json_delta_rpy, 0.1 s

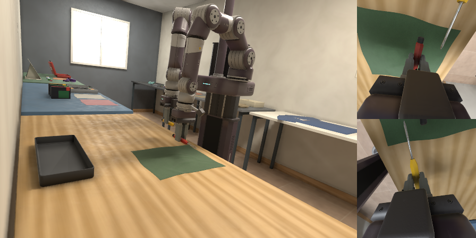R 314 -10 904, 0 0 -100, 97 -23 0, 18. L 385 138 872, 1 0 -100, -97 24 -1, 18. Base. Camera 1053 687 1145, -74 -64 -22, -67 74 12

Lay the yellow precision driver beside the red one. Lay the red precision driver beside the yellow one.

{"right": {"grip": 0.10}, "left": {"position": {"x": 0.0, "y": 1.7, "z": -11.0}, "grip": 0.10}}
